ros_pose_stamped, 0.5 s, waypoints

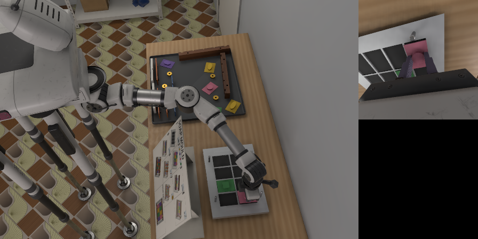R 745 -420 49, -1 0 -100, -14 -99 0, 31. Base. Camera 445 -861 1336, 7 56 -82, 97 -23 -7
pose: {position: {x: 0.7454, y: -0.4196, z: 0.0486}, orientation: {x: 0.998, y: -0.070, z: -0.003, w: 0.000}}
gripper: {position: 0.0306}
base: {forward: 0.0000, left: 0.0000, turn_left: 0.000}

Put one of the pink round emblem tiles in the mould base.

pose: {position: {x: 0.7463, y: -0.4198, z: 0.0412}, orientation: {x: 0.998, y: -0.070, z: 0.001, w: 0.000}}
gripper: {position: 0.0238}
base: {forward: 0.0000, left: 0.0001, turn_left: 0.000}
